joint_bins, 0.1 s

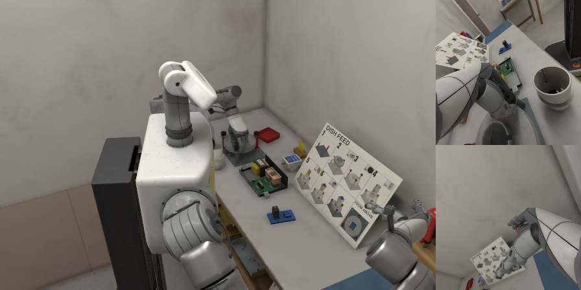R joints 29 42 -5 110 -97 57 -116, 579 -105 435, -7 97 -24, 99 4 -12, 104, tips 9 -10 133, 25 112 135, 7 113 135, -11 113 131. L joints -33 62 32 87 106 -87 -90, 237 695 90, -1 0 -100, -48 88 0, 20, tips 14 -26 134, 16 -76 135, 7 -48 76, -11 -44 70. Torso joints 810. Base. Camera 144 -897 1165, 0 83 -55, 100 -3 -4

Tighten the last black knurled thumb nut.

128 128 128 128 128 128 128 255 128 128 128 128 128 128 128 128 128 128 128 128 117 121 132 143 118 154 167 50 128 128 128 128 128 128 128 128 128 128 128 128 128 128 128 128
